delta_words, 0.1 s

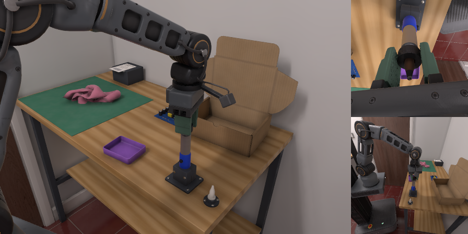R 30 332 562, 0 100 0, -39 0 -92, 32. Camera 510, 1 48 88, 100 -1 0

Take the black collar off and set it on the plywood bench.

R up 2 ccw 30 close 32
